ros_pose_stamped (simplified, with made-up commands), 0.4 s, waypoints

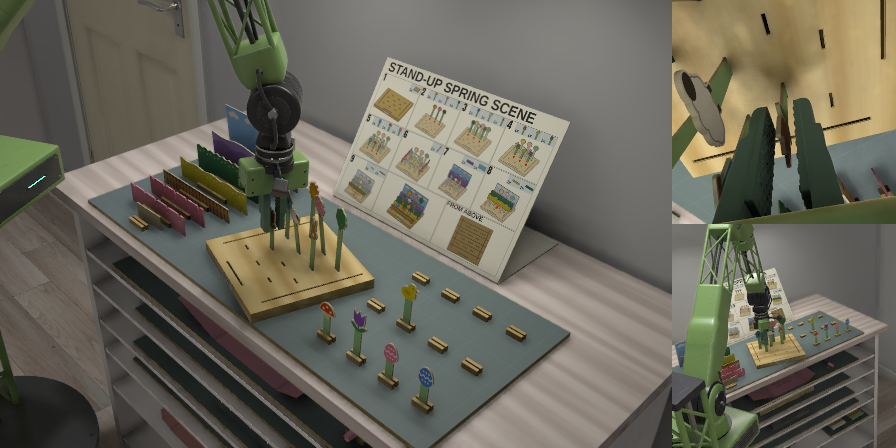R 677 141 66, -4 -4 -100, -71 -70 6, 16. Base. Camera 1149 -917 806, -27 80 -53, 95 32 1
pose: {position: {x: 0.6773, y: 0.1411, z: 0.0663}, orientation: {x: 0.922, y: -0.385, z: -0.012, w: 0.027}}
gripper: {position: 0.0160}
base: {forward: 0.0000, left: 0.0000, turn_left: 0.000}

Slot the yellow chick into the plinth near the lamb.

pose: {position: {x: 0.6798, y: 0.1418, z: 0.1076}, orientation: {x: 0.922, y: -0.385, z: -0.010, w: 0.026}}
base: {forward: 0.0000, left: 0.0001, turn_left: 0.000}
